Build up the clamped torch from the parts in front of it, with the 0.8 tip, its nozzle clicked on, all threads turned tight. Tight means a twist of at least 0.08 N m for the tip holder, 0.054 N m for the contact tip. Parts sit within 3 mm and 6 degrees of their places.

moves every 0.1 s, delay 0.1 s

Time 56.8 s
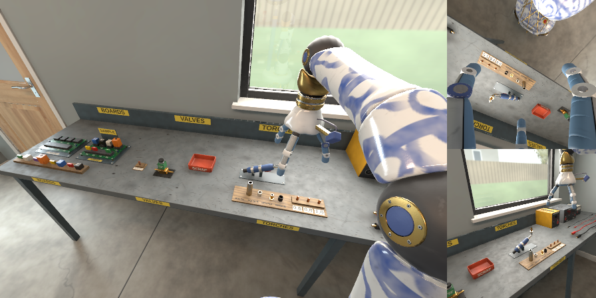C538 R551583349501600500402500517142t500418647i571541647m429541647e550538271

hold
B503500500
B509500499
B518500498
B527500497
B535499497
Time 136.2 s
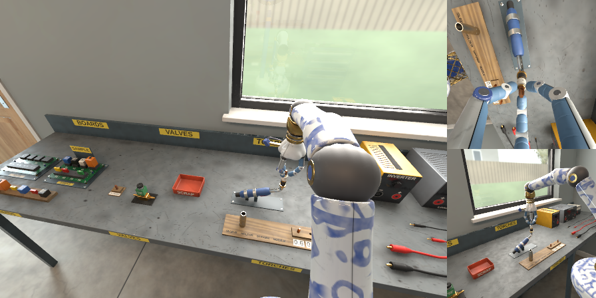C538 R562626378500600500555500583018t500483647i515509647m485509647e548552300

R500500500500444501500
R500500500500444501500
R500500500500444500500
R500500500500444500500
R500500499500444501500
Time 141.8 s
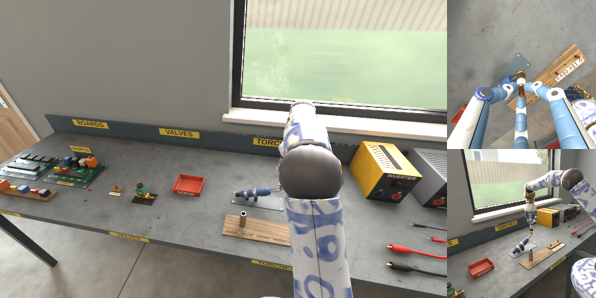C538 R562626378499600499503499400015t500484646i513507647m487507647e536555303

Rt500499500
hold
hold
R500499500500480500500
R500499500500459500500
R501500499500451501500
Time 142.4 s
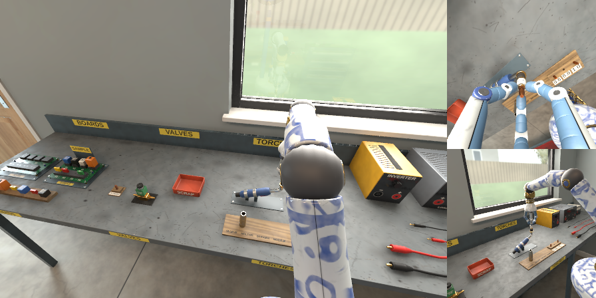C538 R562626378500600499541499409017t500483646i514508647m485508647e537555303

R500500499500451501500
R500500500500450501500
R500500500500450501500
R500500500500451501500
R500499500500451501500
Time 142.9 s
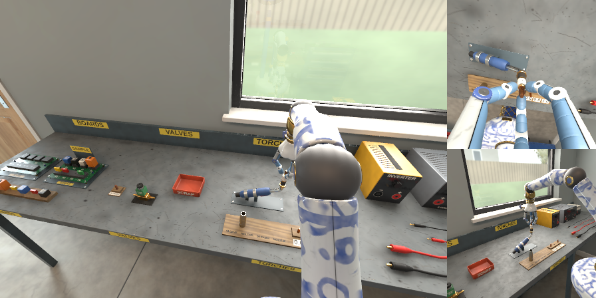C538 R562626378500600499597500477017t500483646i514508647m485508647e542553301

R500499500500450501500
R501500500500450501500
R500500500500451501500
R500500500500451501500
R500500500500450501500
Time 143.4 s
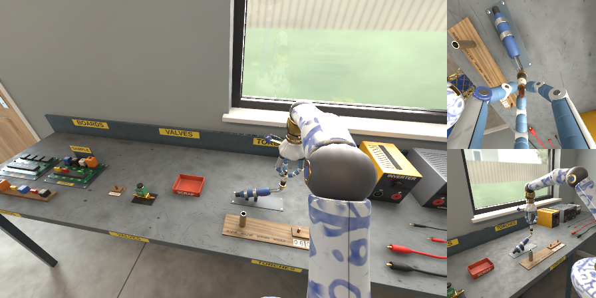C538 R562626378500600499582501557017t500483646i514508647m485508647e547553301

R500500500500450501500t500502500i497498500m503499500
R500499500500451501500t500504500i495497500m505498500
R500499500500455500500t500504500
R500500500500472500500t500504501i495497500m505497500
R500500500500489500500t500504500i494497499m505497499
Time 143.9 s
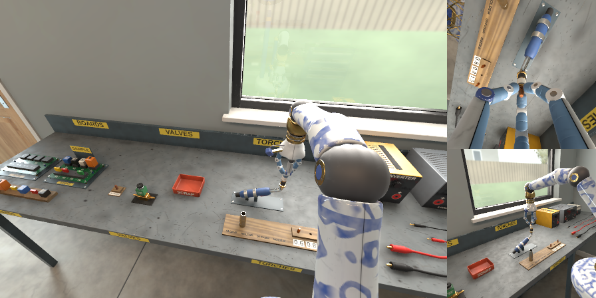C538 R562626378500600499517501599008t500487647i510506647m490506647e550553300

Rt500505500i499499499m500500499
Rt500505497i492496495m507496496
R500501500500504500500t500510494i486492491m513492492
R500500500500524500500t500513492i481489487m519489488
R500500500500544500500t500513492
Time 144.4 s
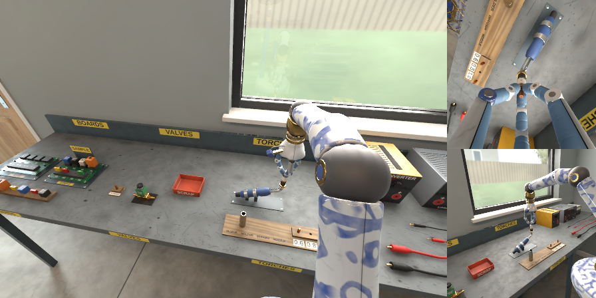C538 R562626378500600499529501596005t500489646i509505647m491505646e550553300

R500500499500554499500m517490489
R500499499500555499500
R500499500500544499500
R500499500500532500500
R500499499500527500500
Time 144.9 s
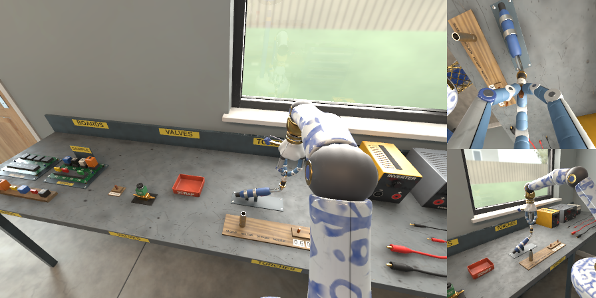C538 R562626378500600499591501541004t500489646i508505646m492506646e546553301

R500499499500526500500
R500499500500526499500
R500499500500526499500
R500499500501526500500
R500499500501525500500
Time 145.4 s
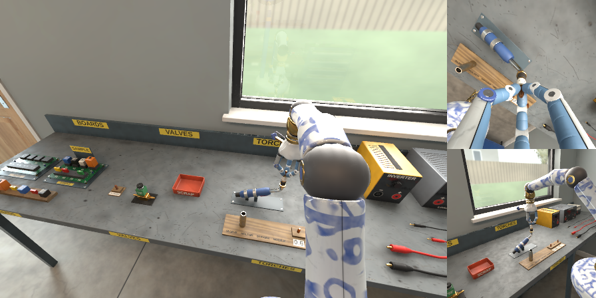C538 R562627378499600500599501488004t500489646i509504646m492506646e544553301

R500499500500525499500
R500499500500526499500i481492488m515488489
R500499500500526500500
R500499500500526500500i480494488m514487489
R500499500500526500500
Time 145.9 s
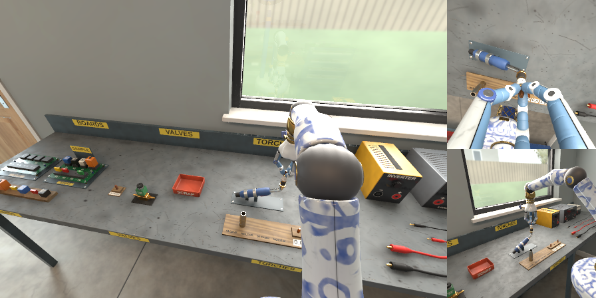C538 R562627378500600500585500448004t500490646i510503646m493507646e541553301

R500499500500526499500
R500499500500526499500i479495488m513485489
R500499500500526500500
R500499499500525500500t500510495i482499491m509484491
R500499499500526500500t500508496i484502493m506484493
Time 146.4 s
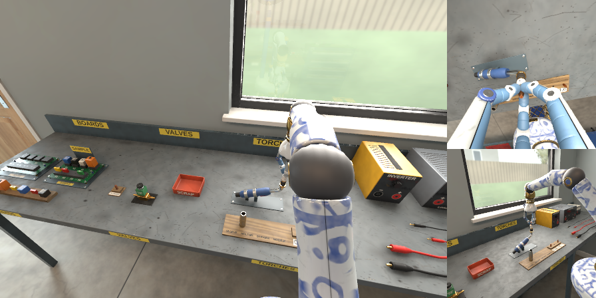C538 R562627378500600500551500414004t500490646i509501646m494509646e539554302

R499499499500526499500
R499499500500526499500t501509495i483502492m507483492
R499499500500526500500t501511494i481502491m508481490
R499499500500526500500t501512493i480501490m509479489
R498499500500526500500t501513493i480501490m510478488
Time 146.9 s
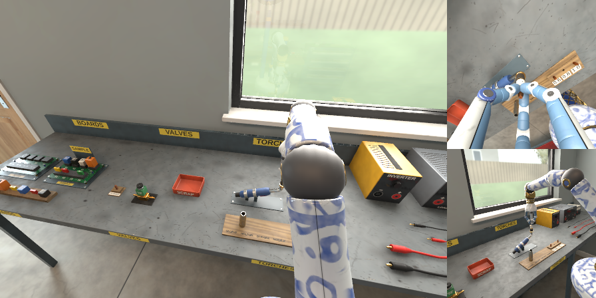C538 R562627378500600499504499400003t500490646i507503646m494509646e536555303

R497499500500524500500t501513493
R497499500500514500500t501513493
R498499501500505500500
Rt501513493i482501491
hold
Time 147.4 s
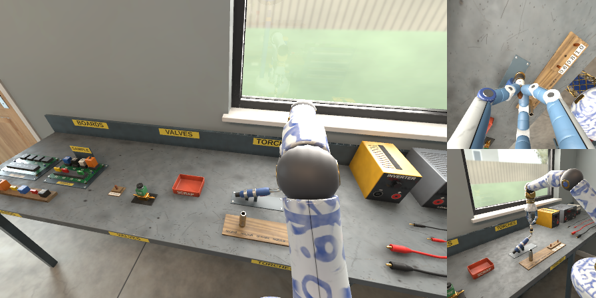C538 R562627378500600499481499402003t500489646i505506645m494509646e535555303

R500500500500500500500
R500500500t501513493i487494492m509478488
hold
Rt501513493i487488490m509479489
R500500500500500500500t501514493i488489491
hold
Rm509480489
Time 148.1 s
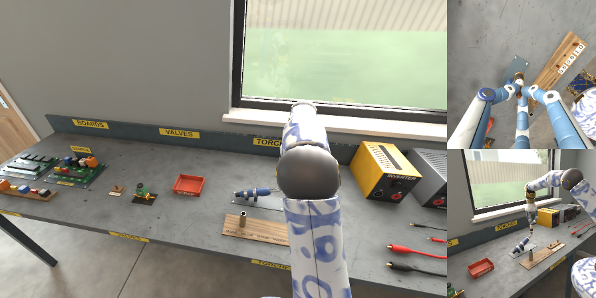C538 R563627378500600499480499402003t500488646i503505644m492507646e535555303

Ri489491491m508480489
Rt500514492i490492491m509482489
Rt500507497i496496497m504493496
Rt500499500i503500500m498500500
Ri504500500m497500500
Rt500498500i504500500m495500500
Rt500498500i504500500m496500500
Rt500496500i503502500m496501500
Rt500495500i508504501m495502500
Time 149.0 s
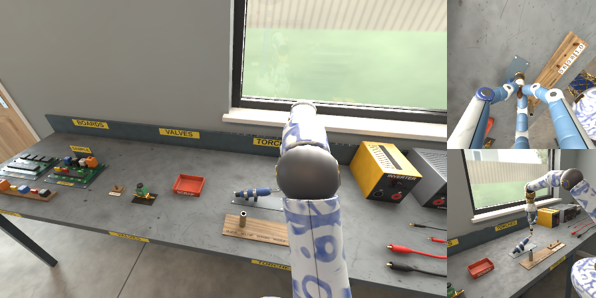C538 R562627378500600499480499402010t500485647i508506645m488508646e535555303

Rt500497500
Ri507502502m497501501
Ri504501501
R499496500500495500500t500494500i507503501m494502501
R498490501500488500500t500491500i508504500m493503500
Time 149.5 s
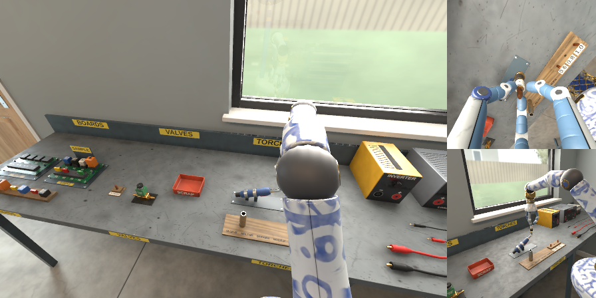C538 R562627378500600499481499402022t500482647i516509646m483510647e535555303

R496483501500480501500i506504500
R494478498500472501500t500496500
R487477492500468500500
R477479485500467500500
R467491480500467501500
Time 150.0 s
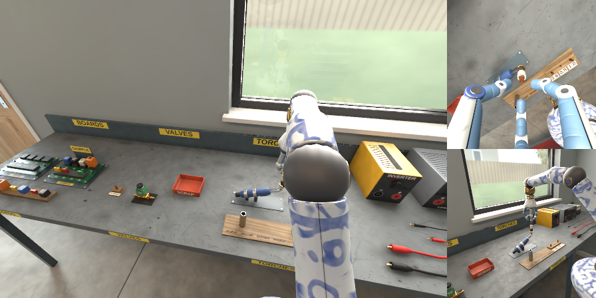C538 R558617376500600500527499404038t500473647i523513646m477513647e536550297

R462506476500467501500
R461519475500467500500
R463527476499467500500
R465532477499467501500
R466534479500467501500
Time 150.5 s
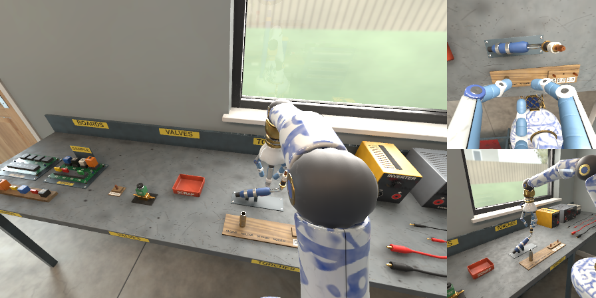C538 R536626362500600500582500443038t500473647i523513646m477513647e533544285

R469533479500467501500
R472530482500467501500
R478527486500467501500
R484524489499467500500
R489519492499469500500
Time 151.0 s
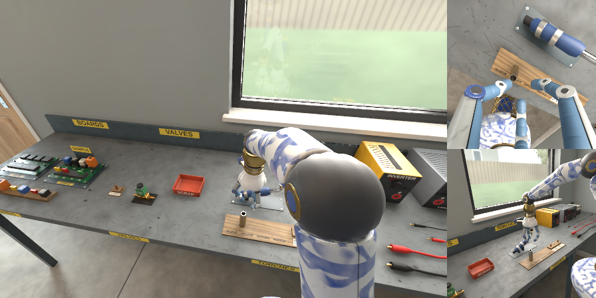C538 R523641354500600500600500495038t500473647i523513646m477513647e531543283

R494514495500472501500
R497510498500480501500
R499506499
R500503500500498500500
hold
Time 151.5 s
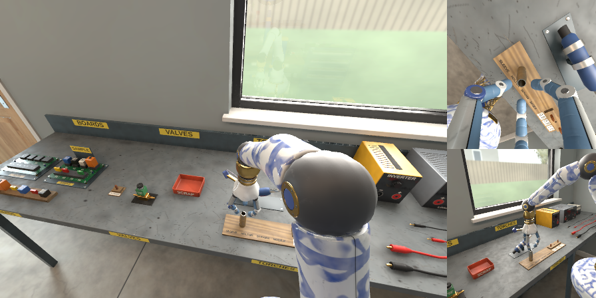C538 R521647352500600499595500531038t500473647i523513646m477513647e531544284

hold
R500501500
R500504500
R500509500
R500515500
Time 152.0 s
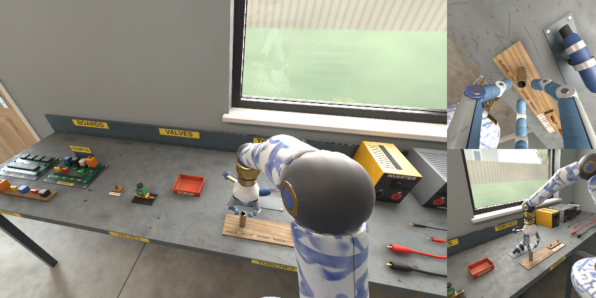C538 R521650353500600499595500531038t500473647i523513646m477513647e531544285

R500518500
R500518500
R500517500
R500514500
R500511500
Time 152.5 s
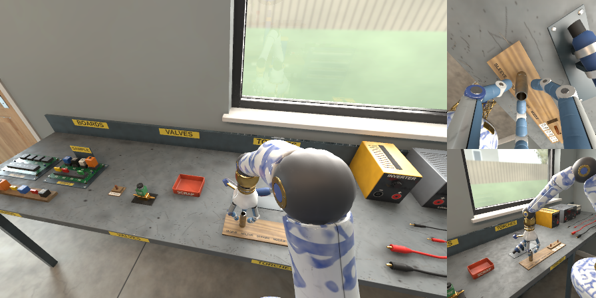C538 R521659353500600499595500531038t500473647i523513646m477513647e529547290

R500507500501500500500
R500504500
hold
hold
R500500500t500503500i498499500m503499500
Rt500506500i496498500m505497500
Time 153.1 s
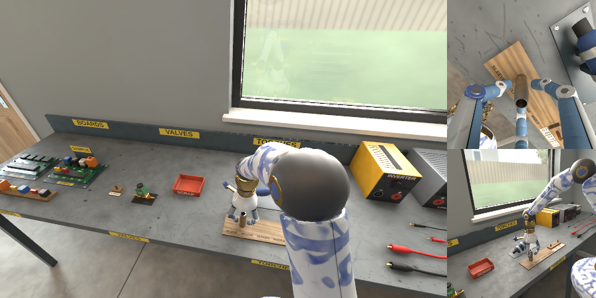C538 R521661353500600500595500531037t500474647i523513646m477513647e529547291

hold
Rt500506500i496497500m505497500
Rt500506500i496497500m505497500
Rt500506500i496497500m505497500
Rt500501500i496498500m505497500
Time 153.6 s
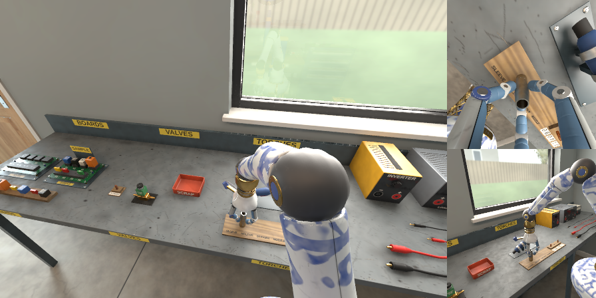C538 R521661353500600500595500531023t500482647i518510647m483510647e529547291

Rt500506497i493496497m508495496
R500500500t500518490i479488487m522487486
Rt500529482i468482475m533481473
Rt500530481i465481471m535480470
R500496500500498500500
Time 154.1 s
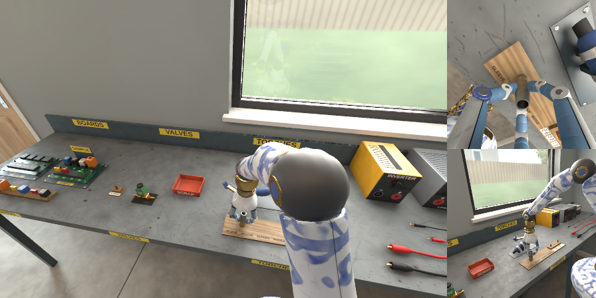C538 R520661353500600500595500531018t500484646i516509646m485508646e529547291

R500492500500496500500t500528482i466481472
R502487501500493500500
R503482502500490500500
R507476504500489501500
R511470507500489500500
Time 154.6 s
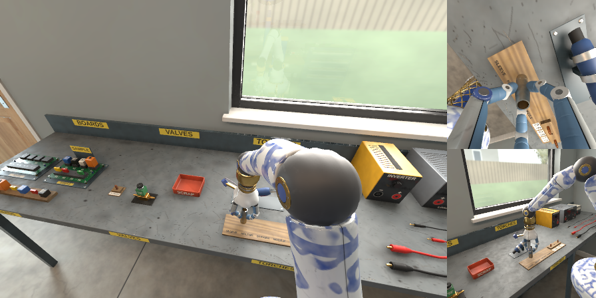C538 R522653354500600500590500544018t500484646i516509646m485508646e532545288

R518466512500489500500
R523464515500489500500
R529462518499489500500
R531462520499489500500
R532462521500489500500
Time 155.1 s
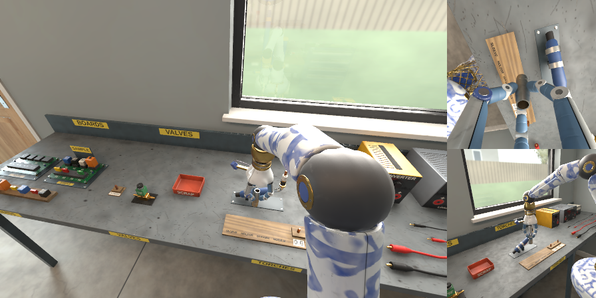C538 R537631363499600500577500564018t500484646i516509646m485509646e537544286

R533462520500489500500
R533462520500489500500
R532463521500489500500
R530466519500489500500
R527471517500489500500
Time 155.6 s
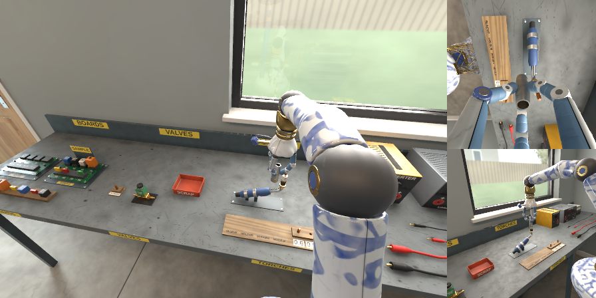C538 R552613372499600500564501577018t500484646i516509646m485509646e543547292

R524478515500489499500
R521487514500489499500
R514498509500489500500
R508506505500490500500
R503507502t500527483i465482472m535480470
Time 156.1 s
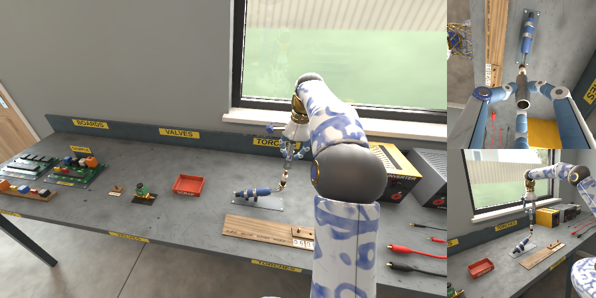C538 R562608378500600500547501588018t500484646i516509646m485509646e548552299

R501505500
R500503500501500500500
hold
hold
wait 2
R500500499500500499500
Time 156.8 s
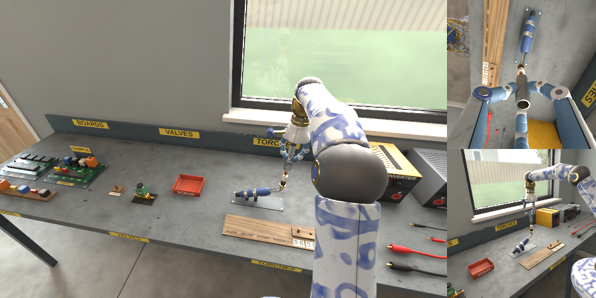C538 R562610378500600500546500589018t500484646i516509646m485508646e548552299

R499502498501500498500
R498504498502500498500
R499505499
R500506500
R500506500
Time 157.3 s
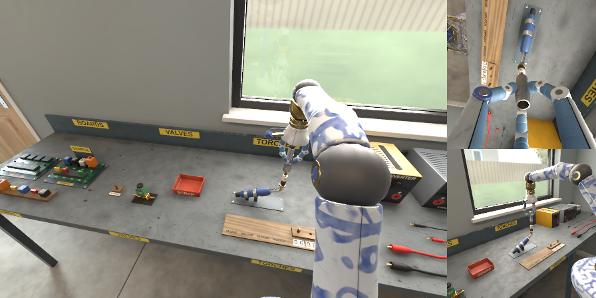C538 R562612378502600502546497589018t500484646i516509646m485508646e547550297

R500505500
R500505500
R500505500
R500505500
R500505500
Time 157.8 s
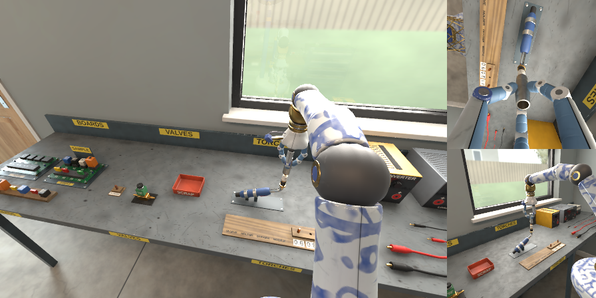C538 R562615378502600502546497589018t500484646i516509646m485508646e547550297

R500505500
R500505500
R500505500
R500505500
R500505500
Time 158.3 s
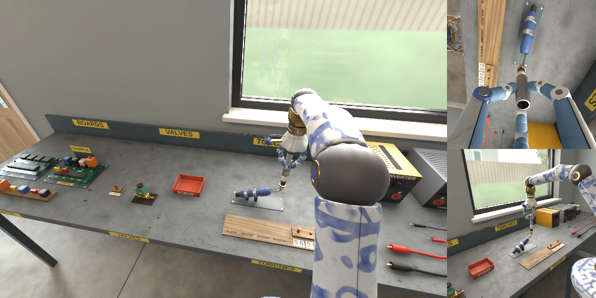C538 R562618378502600502546497589018t500484646i516509646m485508646e547551298

R500506500
R500506499
R500505499t500526484m536481469
R500504500
R500505500
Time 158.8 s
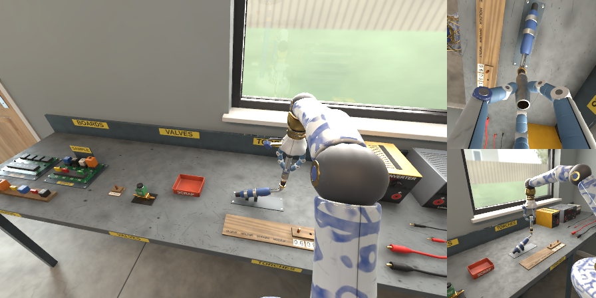C538 R562621378502600502546497589018t500484646i516509646m485509646e547551298

R500506500
R500505500
R500505500
R500505500
R500505500
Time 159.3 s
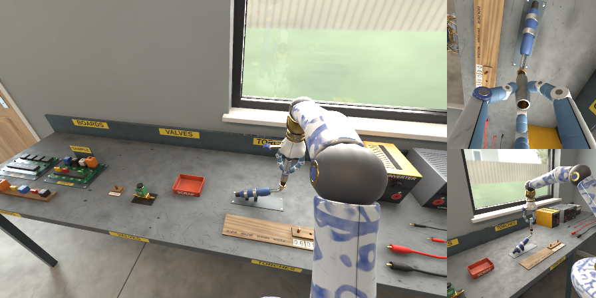C538 R562624378502600502546497589018t500484646i516509646m485509646e547551298

R500505500
R500505500
R500506500
R500507500
R500507500
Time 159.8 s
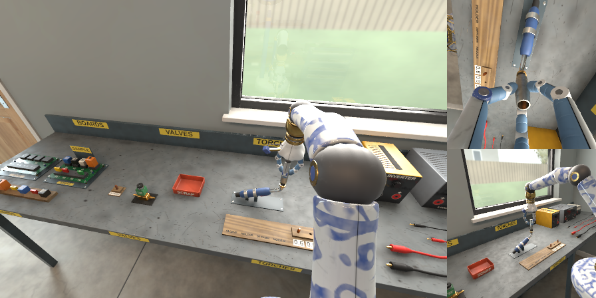C538 R562627378502600502546497589018t500484646i516509646m486509646e547551299

R500506500
R500507500
R500509500
R500510500
R500512500
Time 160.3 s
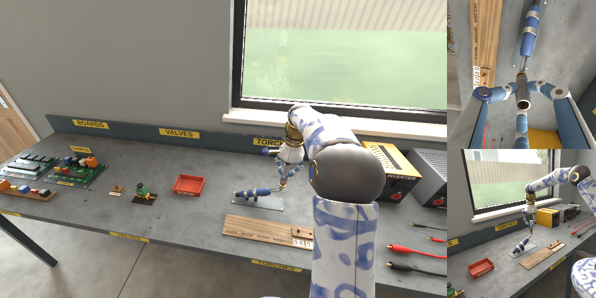C538 R562629378502600503546497589018t500484645i516509646m486509646e547551299

R500512501
R500510500i464483472m535480471
R500510500
R500509501t500528482i466481473m534480472
R500507501
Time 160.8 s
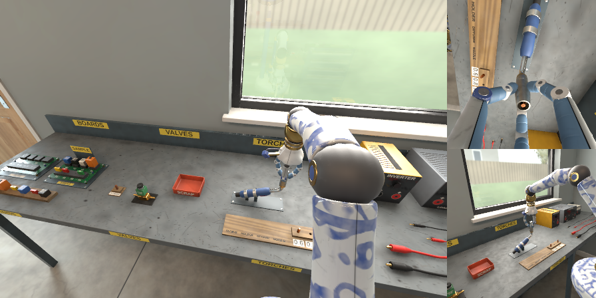C538 R562631378502600503546497589018t500485645i516509645m485509646e547552300

R500505501
R500504501
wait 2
R500502501
R500500501
R500499500
R500497500
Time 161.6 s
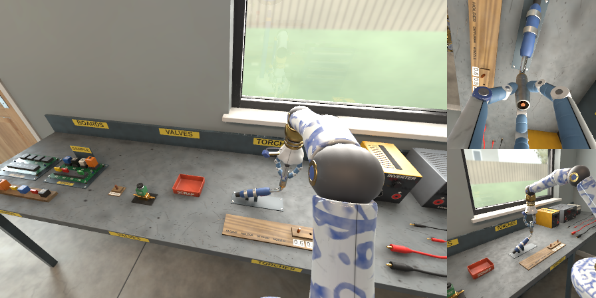C538 R562630378502600502546497589018t500485645i516509646m485509646e547552299

hold
hold
hold
R500499500
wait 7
R500500500t500520489i474486483m526485482
Rt500506497i492495496m508495496
Rt500499500i501500500m499500500
Rt500499500i501500500m499500500
Rt500499500i501501500m499501500
Rt500498500i501501500m499501500
Rt500494500i505503500m494503500
Rt500491500i506504500m492504499
